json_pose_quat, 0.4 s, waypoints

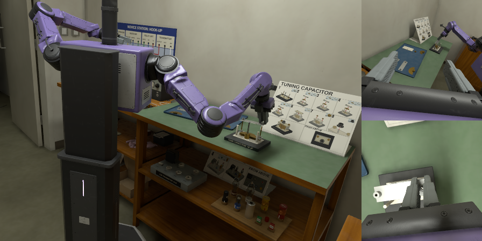R 265 -674 124, 35 -25 -91, -46 -88 6, 13. L 531 133 393, -3 -98 -19, -100 3 0, 94. Base. Camera -1029 -519 511, 93 17 -32, 21 -97 9
{"right": {"position": [0.265, -0.674, 0.124], "rotation": [0.081, 0.949, -0.227, 0.202], "gripper": 0.013}, "left": {"position": [0.531, 0.133, 0.393], "rotation": [0.458, 0.535, -0.554, 0.444], "gripper": 0.094}, "base": [0.000, 0.000, 0.000]}

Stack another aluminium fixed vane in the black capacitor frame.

{"right": {"position": [0.265, -0.674, 0.112], "rotation": [0.080, 0.948, -0.228, 0.206], "gripper": 0.000}}
